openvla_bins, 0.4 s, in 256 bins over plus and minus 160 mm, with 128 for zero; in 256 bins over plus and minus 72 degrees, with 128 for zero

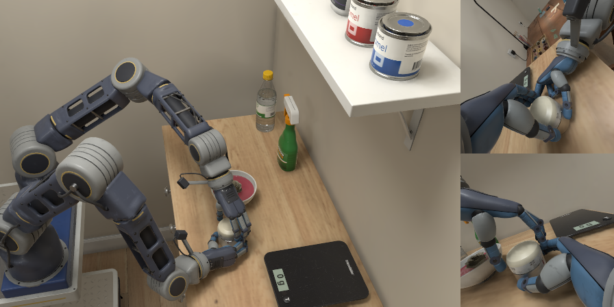R -5 217 1204, 16 -37 91, 98 11 -13, 54, tips 13 8 105, 19 76 106, 6 75 105, -8 36 47. L -3 187 1189, 0 75 67, -59 -54 60, 66, tips 14 -1 106, 17 -79 106, 3 -81 105, -10 -80 102. Camera 985, 0 -75 -66

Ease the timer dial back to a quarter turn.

128 128 128 128 128 128 125 126 113 134 128 137 129 128 136 131 128 128 128 128 128 129 128 81 85 225 128 129 128 128 127 127 128 128 128 128 128 128
